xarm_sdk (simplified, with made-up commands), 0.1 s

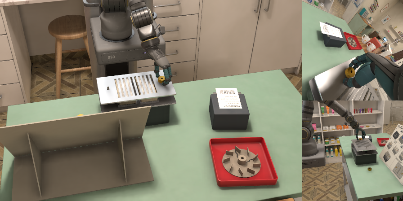R 476 95 920, -1 -1 -100, 93 36 -1, 35, tips 13 16 104, 20 63 106, 5 63 105. Base. Camera 1567 -180 1748, -75 16 -64, 22 98 0
arm.set_servo_cartesian([476.1, 95.4, 919.8, -179.3, 0.5, 110.8])
arm.set_gripper_position(368)
arm.move_thumb(12.6, 15.6, 104.3)
arm.move_index(20.2, 63.3, 105.7)
arm.move_middle(5.3, 62.9, 105.1)
base.move(0.0, 0.0, 0.0)

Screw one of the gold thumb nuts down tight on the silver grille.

arm.set_servo_cartesian([478.0, 96.7, 921.6, -179.9, -0.2, 128.3])
arm.set_gripper_position(366)
arm.move_thumb(12.6, 14.8, 104.4)
arm.move_index(20.2, 63.2, 105.7)
arm.move_middle(5.2, 62.8, 105.2)
base.move(-0.1, 0.0, 0.0)
